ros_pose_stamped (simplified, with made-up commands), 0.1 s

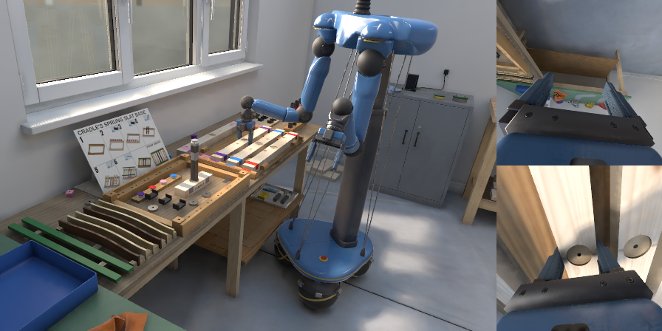R 441 -296 28, 0 1 -100, -71 70 1, 58. L 386 474 241, 44 38 -81, -64 76 0, 94. Base. Camera 1054 1607 790, -29 -86 -41, -95 29 7
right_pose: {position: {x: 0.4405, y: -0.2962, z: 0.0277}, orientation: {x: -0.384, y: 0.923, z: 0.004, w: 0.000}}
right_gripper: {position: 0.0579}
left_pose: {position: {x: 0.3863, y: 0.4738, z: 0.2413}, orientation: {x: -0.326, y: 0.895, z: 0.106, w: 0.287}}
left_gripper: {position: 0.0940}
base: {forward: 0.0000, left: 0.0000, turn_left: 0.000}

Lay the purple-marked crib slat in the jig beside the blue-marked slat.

right_pose: {position: {x: 0.4407, y: -0.2962, z: 0.0255}, orientation: {x: -0.384, y: 0.923, z: 0.007, w: -0.002}}
right_gripper: {position: 0.0679}
left_pose: {position: {x: 0.3866, y: 0.4737, z: 0.2414}, orientation: {x: -0.326, y: 0.895, z: 0.106, w: 0.287}}
base: {forward: 0.0001, left: 0.0000, turn_left: 0.000}
